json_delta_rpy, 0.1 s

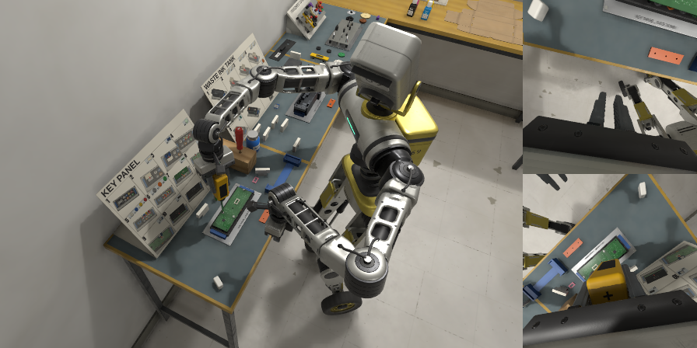R 520 41 1052, -9 17 -98, 90 44 0, 42. L 359 200 972, -1 0 -100, -59 -81 0, 15. Base. Camera 519 721 1960, -12 -61 -78, -99 16 2

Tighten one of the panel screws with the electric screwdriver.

{"right": {"position": {"x": 0.3, "y": -0.1, "z": 3.0}, "rotation": {"roll": -0.1, "pitch": -0.3, "yaw": 0.2}, "grip": 0.29}}
